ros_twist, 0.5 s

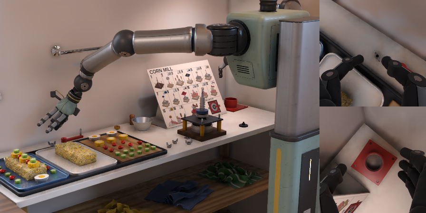R 640 -468 181, 33 -36 -87, -72 -70 1, 93, tips 0 -56 146, 23 54 147, 0 54 147, -23 54 147. L 714 565 84, 36 42 -83, 52 -83 -20, 31, tips 0 25 145, 23 -103 129, 0 -24 146, -23 -103 129. Base. Camera -1203 1620 748, 73 -63 -26, -65 -76 0

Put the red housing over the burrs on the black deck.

right_twist: {linear: {x: 0.006, y: -0.010, z: -0.170}, angular: {x: 0.01, y: 0.00, z: -0.02}}
right_gripper: {position: 0.094}
right_thumb: {thumb_x: 0.000, thumb_y: 0.003, thumb_z: 0.000}
right_index: {index_x: 0.000, index_y: 0.000, index_z: 0.002}
right_middle: {middle_x: 0.000, middle_y: -0.001, middle_z: 0.000}
right_ring: {ring_x: 0.000, ring_y: -0.001, ring_z: 0.002}
left_twist: {linear: {x: 0.000, y: 0.000, z: 0.000}, angular: {x: 0.00, y: 0.00, z: 0.00}}
left_gripper: {position: 0.031}
left_thumb: {thumb_x: 0.000, thumb_y: 0.000, thumb_z: 0.000}
left_index: {index_x: 0.000, index_y: 0.000, index_z: 0.000}
left_middle: {middle_x: 0.000, middle_y: 0.000, middle_z: 0.000}
left_ring: {ring_x: 0.000, ring_y: 0.000, ring_z: 0.000}
cmd_vel: {linear: {x: 0.000, y: 0.000}, angular: {z: 0.000}}
